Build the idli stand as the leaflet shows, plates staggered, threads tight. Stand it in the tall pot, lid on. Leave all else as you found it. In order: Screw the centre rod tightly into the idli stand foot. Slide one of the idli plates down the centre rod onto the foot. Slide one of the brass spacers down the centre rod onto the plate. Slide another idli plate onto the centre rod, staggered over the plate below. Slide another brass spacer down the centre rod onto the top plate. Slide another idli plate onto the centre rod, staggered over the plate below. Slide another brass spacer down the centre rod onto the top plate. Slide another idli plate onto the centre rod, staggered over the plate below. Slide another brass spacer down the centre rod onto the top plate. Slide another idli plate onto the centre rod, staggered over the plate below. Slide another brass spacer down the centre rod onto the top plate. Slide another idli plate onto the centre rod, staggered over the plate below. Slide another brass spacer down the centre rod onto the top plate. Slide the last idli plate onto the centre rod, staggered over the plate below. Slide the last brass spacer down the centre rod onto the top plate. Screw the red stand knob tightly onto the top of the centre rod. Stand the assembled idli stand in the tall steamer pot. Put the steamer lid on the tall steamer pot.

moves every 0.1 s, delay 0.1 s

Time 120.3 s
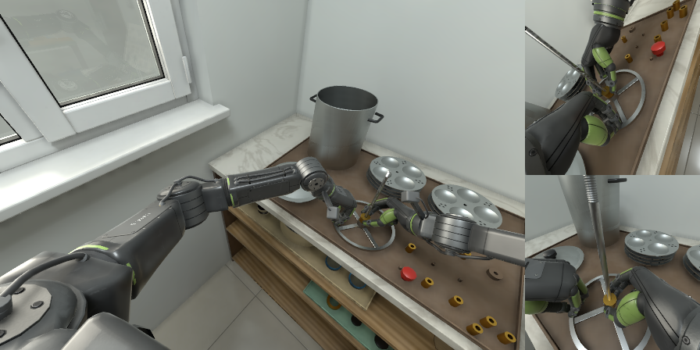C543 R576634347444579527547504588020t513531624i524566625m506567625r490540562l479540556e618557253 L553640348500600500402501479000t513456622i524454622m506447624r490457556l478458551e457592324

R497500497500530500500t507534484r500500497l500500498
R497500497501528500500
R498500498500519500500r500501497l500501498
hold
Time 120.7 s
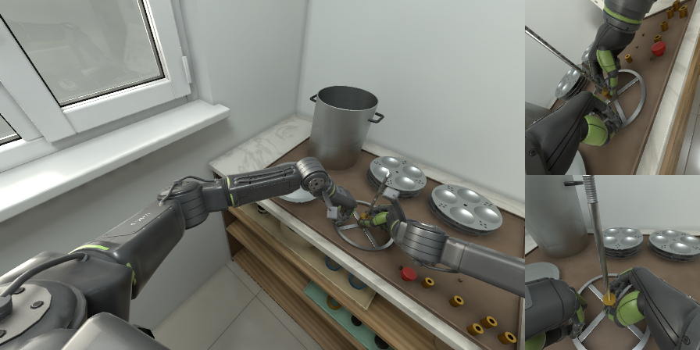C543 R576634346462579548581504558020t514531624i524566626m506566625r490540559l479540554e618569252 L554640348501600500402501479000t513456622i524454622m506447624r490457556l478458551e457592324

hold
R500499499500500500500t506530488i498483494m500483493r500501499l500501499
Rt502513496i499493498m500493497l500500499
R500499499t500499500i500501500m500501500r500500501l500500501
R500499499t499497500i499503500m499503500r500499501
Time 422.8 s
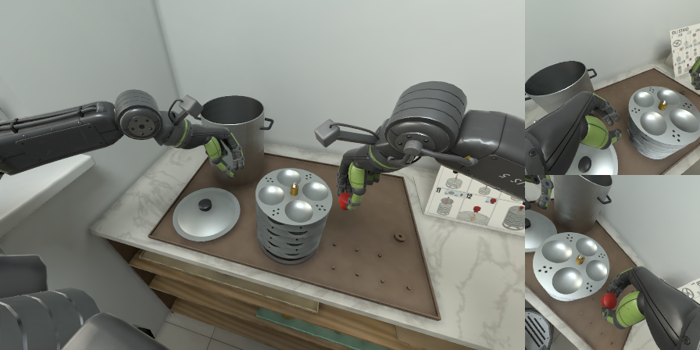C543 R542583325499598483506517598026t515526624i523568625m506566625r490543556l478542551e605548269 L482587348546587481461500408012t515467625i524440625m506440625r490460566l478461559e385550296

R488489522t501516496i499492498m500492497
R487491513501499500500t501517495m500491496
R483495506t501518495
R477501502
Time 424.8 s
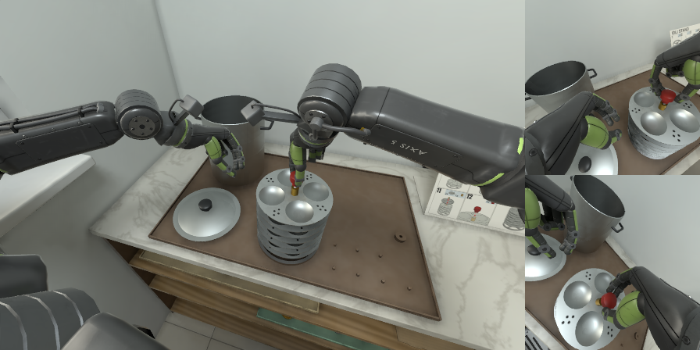C543 R519583338501599488505512599025t515527624i524567625m506566625r490543556l478542551e585545282 L483587348546587481461500408012t515467625i524440625m506440625r490460566l478461559e385550296

Rt500512497i499494498m500493497
hold
hold
R501500499
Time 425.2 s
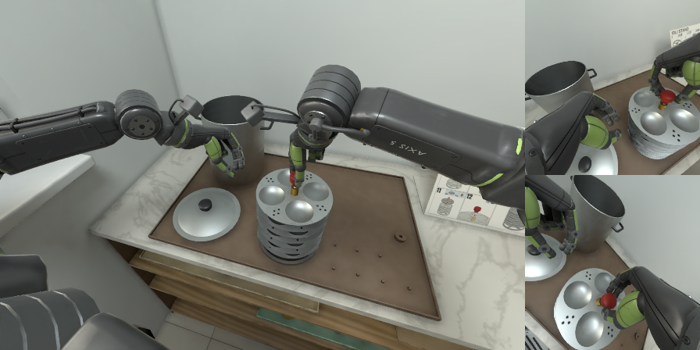C543 R519583338501599488505512599026t515526624i524567625m506566625r490543556l478542551e585545282 L483587348546587481461500408012t515467625i524440625m506440625r490460566l478461559e385550296

R501501498500502500500
R501501498500513500500
R501500499500526500500e485499506
R502500499500537499500e477490507
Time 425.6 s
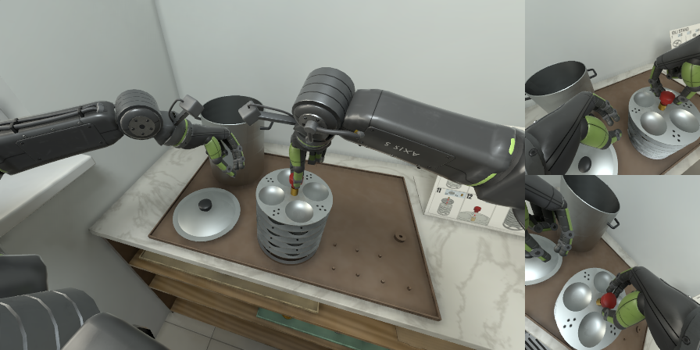C543 R519584338499599487518512598026t515526624i524567625m506565625r490543556l478542551e583545283 L482587348546587481461500408012t515467625i524440625m506440625r490460566l478461559e385550296

R503500498500545499500t501514497e470471505
R504499498500550499500t502516496i499493499e466465502
R504499498501549499500t502518495m500493497e465481504
R504499498501542499500t502520494i499492498m500492497e469491504
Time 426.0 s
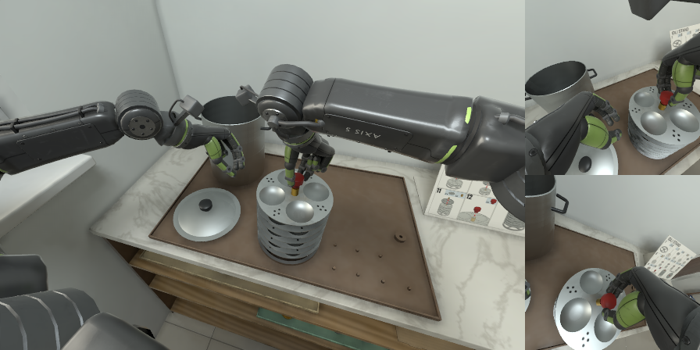C543 R520584338491599491576513564025t515525624i524567625m506565624r490543556l478542551e572535285 L483587348546587481461500408012t515467625i524440625m506440625r490460566l478461559e385550296

R504499498500532500500e475492502
R504499498500518500500
hold
R503499499500501500500
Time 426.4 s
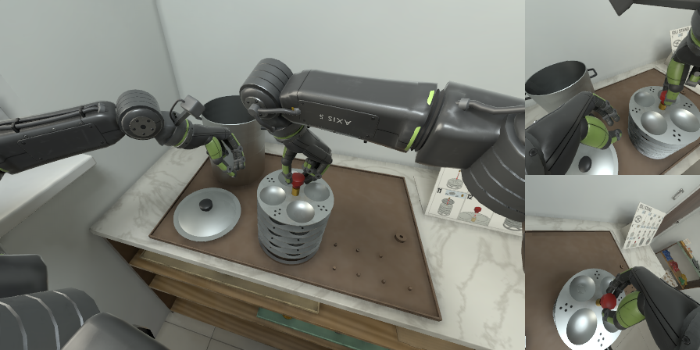C543 R520584337489599495595512530025t515525624i524566625m506564624r490543556l478542551e563532285 L483587348546587481461500408012t515467625i524440625m506440625r490460566l478461559e386550296

hold
Rt502515496i499495498m500495498
Rt501505499i500498499m500498499
Rt500499500i500501500m500501500
Rt500498500i500504500m500503500
Rt500497500i500506501m500506501
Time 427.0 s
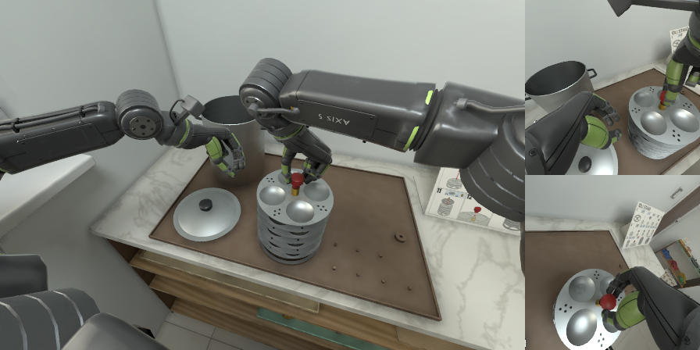C543 R520584338489599495595512529028t515523624i524566624m507565624r490543556l478542551e562532285 L483587348546587481461500408012t515467625i524440625m506440625r490460566l478461559e386550296

Rt500497500i500506501m500508501r500498504l501498502
Rt500498500r500499504l501497503
Ri500502500m500504500r500498507l500499504
R500499498500497501500i500502500l500499504
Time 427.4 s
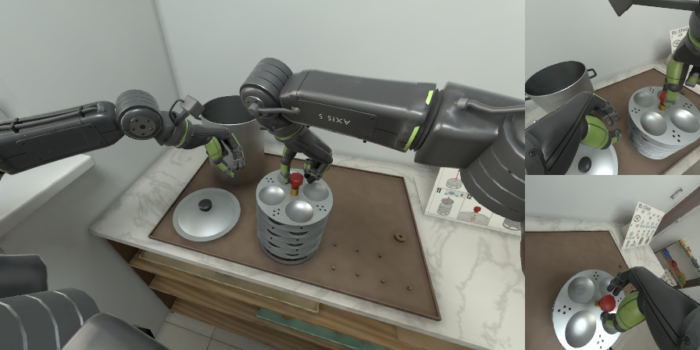C543 R520584338489599495595512529039t515518624i524573625m507573625r490541559l479540553e562532285 L483587348546587481461500408012t515467625i524440625m506440625r490460566l478461559e385550296

R501499498500486503500t500501500i500501500r500500503
R501499499499472505500r500500502
R501500500499457504500r500500502l501500502
R500500500499447502500
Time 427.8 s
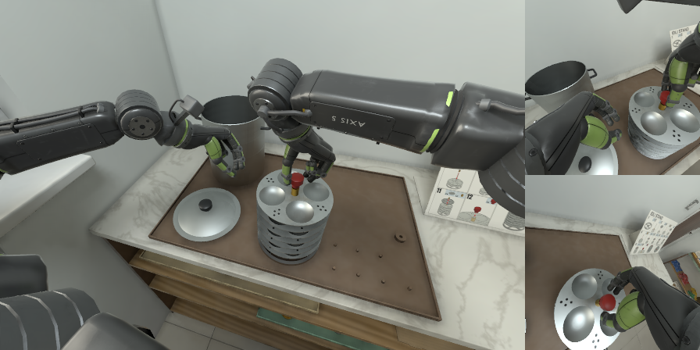C543 R520584338487599491586516549040t515519624i524574625m507574625r490541564l478539557e568531284 L483587348546587481461500408012t515467625i524440625m506440625r490460566l478461559e385550296

R498499499500444501500r500500501
R497498499500443501500l500500501
R497499499500443501500
R498499498500445501500
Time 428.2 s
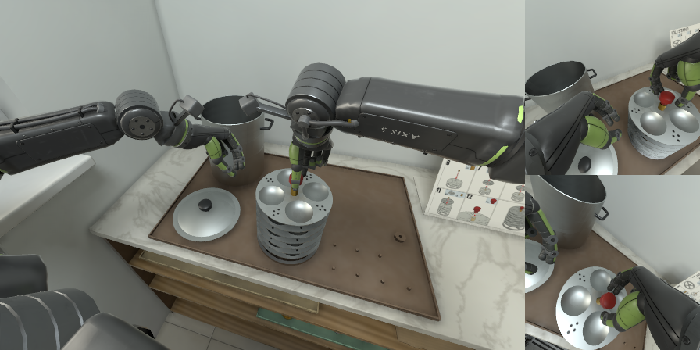C543 R519584338497598483520517596040t515519624i524574625m507574625r490540566l479539559e582534281 L483587348546587481461500408012t515467625i524440625m506440625r490460566l478461559e385550296

R499499498500452501500
R499499498500463501500
R499499498501480500500
R500499498501493500500
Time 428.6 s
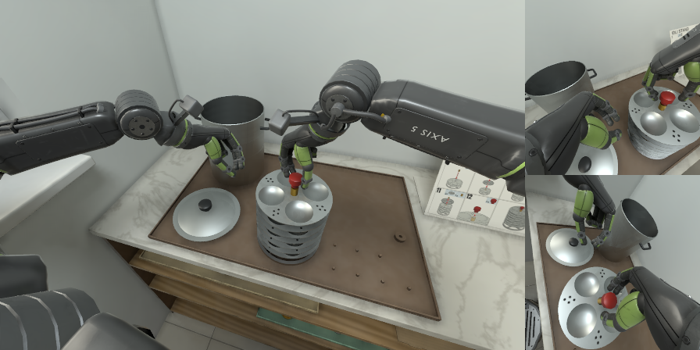C543 R519584338508598485452517586040t515519624i524574625m507574625r490540566l479539559e588541280 L482587348546587481461500408012t515467625i524440625m506440625r490460566l478461559e385550296

R501499498500499500500
hold
Rt500505500i500495500m500496500
R500499499
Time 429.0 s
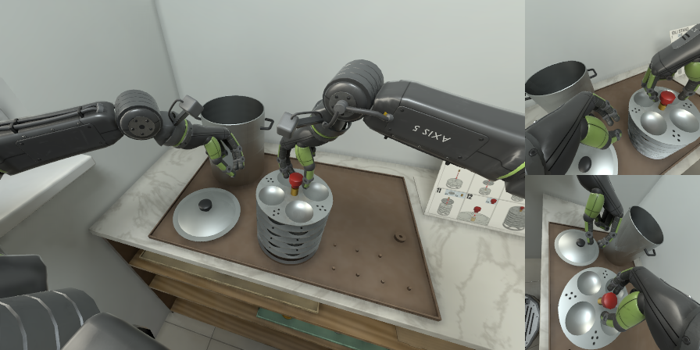C543 R519584338509599486447517583040t515519624i524574625m507574625r490540566l479539559e589542280 L482587348546587481461500408012t515467625i524440625m506440625r490460566l478461559e385550296

Rt500505500i500495500m500496500
Rt500504500i500495500m500496500
R500499498500502500500t500504500i500495500m500496500
R501499499500513500500t500499500i499500500m500496500
